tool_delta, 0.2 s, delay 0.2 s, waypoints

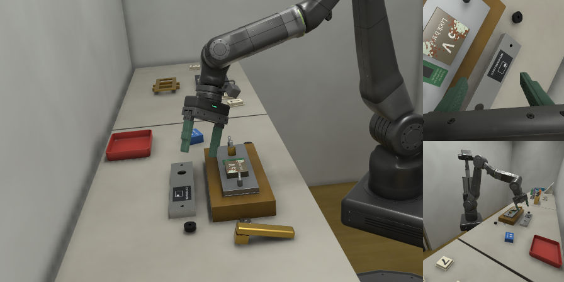R -67 433 988, -25 87 -42, -68 -47 -57, 80. Base. Camera 1394, -3 39 92, 100 9 0

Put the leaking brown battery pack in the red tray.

R555462486508462428500 B500500500
